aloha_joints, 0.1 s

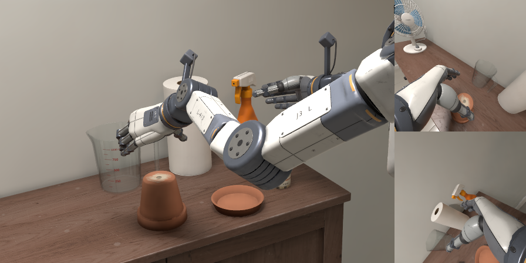R joints -39 46 8 126 148 52 0, 401 -389 1043, 97 10 -20, 5 -97 -25, 96, tips 15 -12 123, 21 106 124, 4 106 125, -13 107 122, -28 104 102. L joints 51 -4 -60 62 12 -48 93, 577 -163 1009, 17 -64 -74, -97 -25 -1, 96, tips 15 12 123, 21 -106 124, 4 -106 125, -13 -107 122, -28 -104 102. Torso joints 698. Camera 58 988 1534, 32 -87 -38, -94 -32 -5
[0.889, -0.073, -1.055, 1.085, 0.201, -0.836, 1.624, 1.00, 0.015, 0.012, 0.123, 0.021, -0.106, 0.124, 0.004, -0.106, 0.125, -0.013, -0.107, 0.122, -0.028, -0.104, 0.102, -0.680, 0.807, 0.136, 2.201, 2.578, 0.911, -0.003, 1.00, 0.015, -0.012, 0.123, 0.021, 0.106, 0.124, 0.004, 0.106, 0.125, -0.013, 0.107, 0.122, -0.028, 0.104, 0.102, 0.698]

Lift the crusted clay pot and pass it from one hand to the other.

[0.896, -0.071, -1.053, 1.096, 0.208, -0.850, 1.623, 1.00, 0.015, 0.012, 0.123, 0.021, -0.106, 0.124, 0.004, -0.106, 0.125, -0.013, -0.107, 0.122, -0.028, -0.104, 0.102, -0.687, 0.817, 0.149, 2.215, 2.596, 0.921, -0.009, 1.00, 0.015, -0.012, 0.123, 0.021, 0.106, 0.124, 0.004, 0.106, 0.125, -0.013, 0.107, 0.122, -0.028, 0.104, 0.102, 0.675]
